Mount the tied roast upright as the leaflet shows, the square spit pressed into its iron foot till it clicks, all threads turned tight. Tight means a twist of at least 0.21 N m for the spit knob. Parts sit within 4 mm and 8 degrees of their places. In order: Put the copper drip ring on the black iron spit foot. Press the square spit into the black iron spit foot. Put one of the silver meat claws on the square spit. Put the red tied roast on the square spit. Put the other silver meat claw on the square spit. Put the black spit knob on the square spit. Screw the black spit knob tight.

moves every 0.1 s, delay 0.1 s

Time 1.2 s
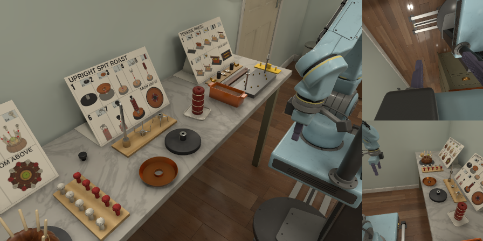C537 R579609383499600500562500579072e632527438

hold
B500503500
B500510500
B500519500
B500529500
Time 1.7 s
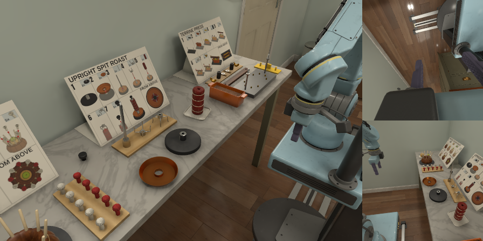C537 R578609381499600500562500579072e631527437

B500538500
B500546500
B500552500
B500558500
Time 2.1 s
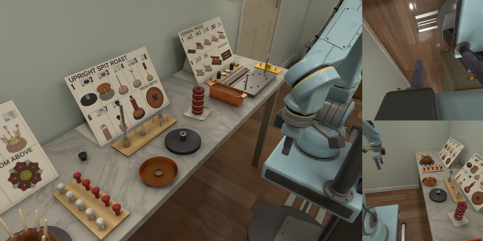C537 R567609368499600500562500579072e621527425

B500562500
B500564500
B500566499
B500567499
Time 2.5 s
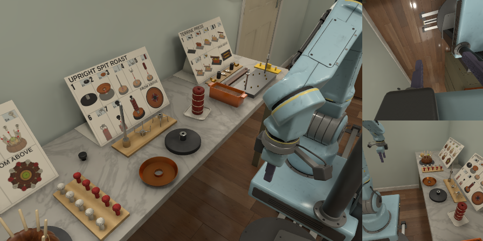C537 R550609346499600500562500579072e605527404

B500565500
B500561500
B500556500
B500551500
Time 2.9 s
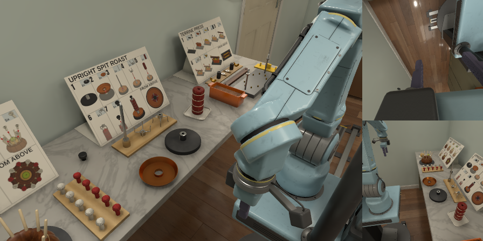C537 R533609324499600500562500579072e587527381

B500545500
B500537500
B500528500
B500518500
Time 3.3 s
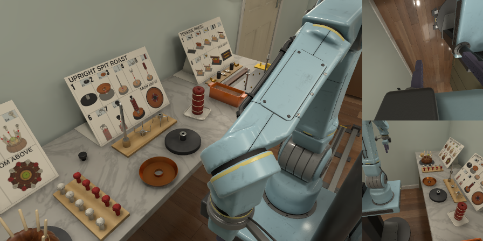C537 R521609310500600500562500579072e575527366

B500509500
hold
hold
hold
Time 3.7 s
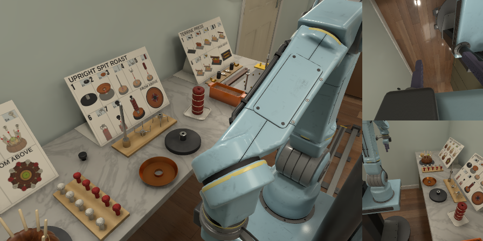C537 R520609307499600500562500579072e572527362

hold
R495506512
R490512525500500500497
R486517536
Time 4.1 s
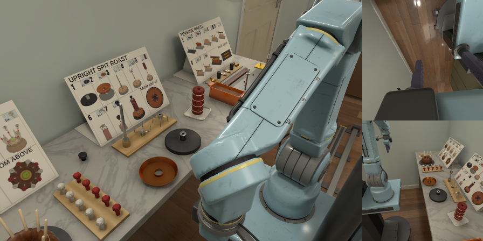C537 R518611311499600500562500579072e572527363

R484520541500501500496
R483521545
R482521546
R482521546
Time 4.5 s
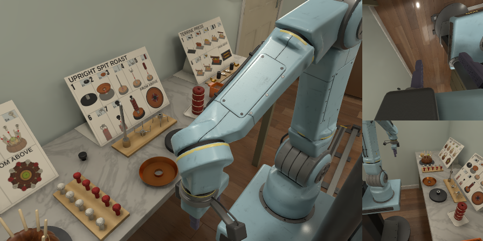C537 R511620329500600500563500578066e571526366

R482522546500501500496
R482522546
R482522546
R482522546
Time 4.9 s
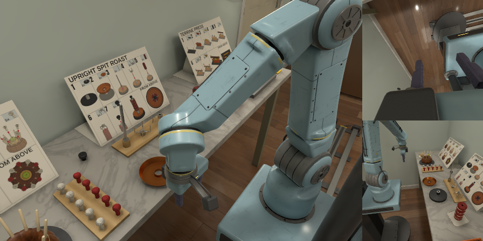C537 R503629349500600500563500578062e565527368

R483522546500501500496
R482522545
R482522546501501500497
R482522546
